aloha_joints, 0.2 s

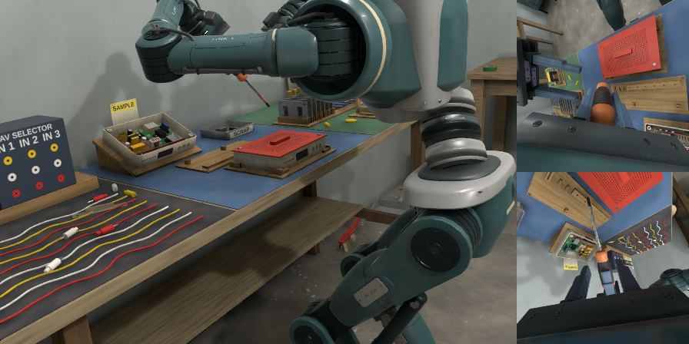R joints 111 51 -94 126 -87 45 20, 425 -40 256, 38 66 -65, -87 50 0, 46. L joints 90 25 -69 79 -60 93 -149, 459 19 245, -31 -53 -79, 38 69 -61, 29. Torso joints 292. Base. Camera -387 975 376, 61 -73 -31, -79 -61 -8
[1.574, 0.436, -1.211, 1.379, -1.041, 1.619, -2.594, 0.26, 1.931, 0.899, -1.635, 2.192, -1.527, 0.790, 0.347, 0.42, 0.292, 0.000, 0.000, 0.000]

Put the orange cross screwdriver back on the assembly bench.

[1.573, 0.437, -1.210, 1.379, -1.040, 1.619, -2.594, 0.00, 1.930, 0.898, -1.635, 2.191, -1.527, 0.791, 0.347, 0.42, 0.292, 0.000, 0.000, 0.004]
